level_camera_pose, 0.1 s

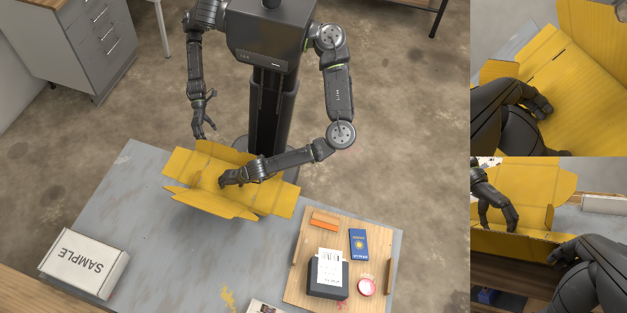R -121 1216 864, 50 75 -43, -46 -19 -87, 69, tips 13 -1 104, 18 81 105, 3 80 105, -10 81 102, -23 80 90. L -26 1235 642, -1 100 0, 96 1 -29, 48, tips 13 -8 104, 17 -69 105, 3 -69 105, -11 -68 102, -23 -70 92. Base. Camera 2109, -1 85 53, 100 1 0
R470804466550575457454481413069t500500500i500500500m500500500r500500500l500500500 L494809411499600500596501471048t500500500i500500500m500500500r500500500l500500500 B500500500

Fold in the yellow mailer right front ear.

R466802462552576460454485413059t500506500i500496500m500495500r500495500l500495502 L495811411501600500596499471033t500498501i500502500m500504501
